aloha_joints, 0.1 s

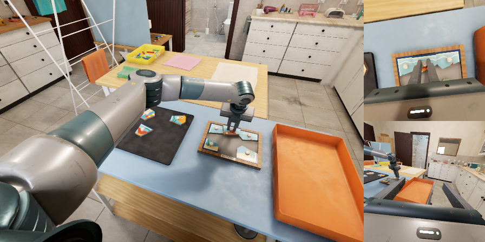R joints -44 24 66 141 112 -48 138, 339 -450 272, 93 36 -7, 36 -93 -3, 128. L joints 81 17 -95 76 -113 74 70, 760 74 50, 30 3 -95, 11 -99 0, 18. Torso joints 706. Base. Head 26 43. Camera 128 35 637, 66 32 -68, 44 -90 0
[1.421, 0.301, -1.657, 1.321, -1.967, 1.291, 1.213, 0.14, -0.773, 0.412, 1.155, 2.455, 1.957, -0.841, 2.414, 1.00, 0.706, 0.000, 0.000, 0.000, 0.453, 0.744]

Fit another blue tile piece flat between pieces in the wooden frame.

[1.420, 0.297, -1.657, 1.311, -1.967, 1.292, 1.216, 0.00, -0.773, 0.412, 1.155, 2.455, 1.957, -0.841, 2.414, 1.00, 0.706, 0.000, 0.000, 0.000, 0.450, 0.744]
